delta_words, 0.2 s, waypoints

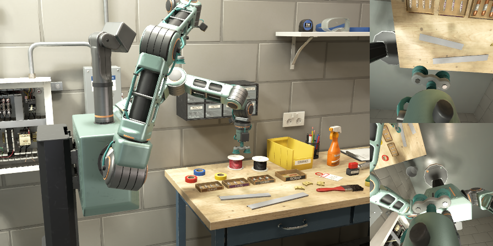R -22 111 1399, 0 100 0, 32 0 -95, 40. L 240 507 1635, 0 100 0, 99 0 15, 40. Camera 1641, 0 23 97, 100 0 0

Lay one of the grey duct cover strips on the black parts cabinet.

R right 0 L right 35 down 44 near 16 ccw 9 tipright 1
